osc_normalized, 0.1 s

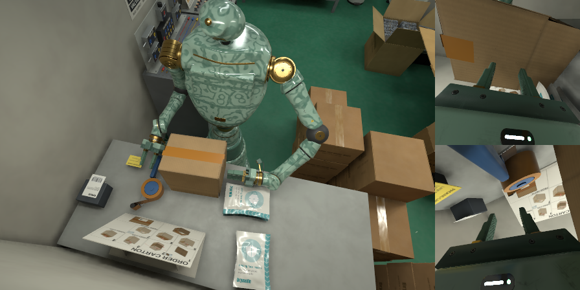R 441 -315 119, 92 -11 -38, 18 97 16, 50. L 407 108 142, 8 -100 1, 1 -1 -100, 50. Base. Camera 801 159 1148, -47 -13 -87, -23 97 -2

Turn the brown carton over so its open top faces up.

[0.007, 0.034, 0.037, 0.067, -0.094, 0.134, 0.09, 0.000, 0.000, 0.000, 0.000, 0.000, 0.000, 0.10, 0.000, 0.000, 0.000]
